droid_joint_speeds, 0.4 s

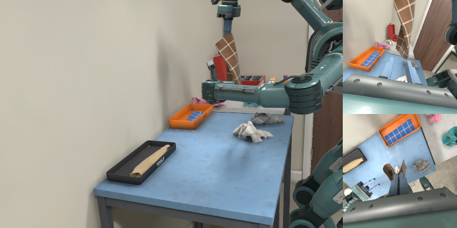R joints 142 -3 -122 60 -37 92 64, 475 13 418, 12 -5 -99, -26 -97 1, 2. L joints 56 71 -62 99 161 -59 -90, 449 197 240, 8 -99 -14, -100 -8 -2, 32. Torso joints 372. Base. Camera 125 1398 499, 40 -87 -28, -92 -40 -7

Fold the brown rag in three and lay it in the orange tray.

[0.03, 0.10, 0.07, 0.18, -0.10, -0.15, -0.21, 1.00, 0.00, 0.00, 0.00, 0.00, 0.00, 0.00, 0.00, 0.71, 0.000, 0.000, 0.000, 0.000]
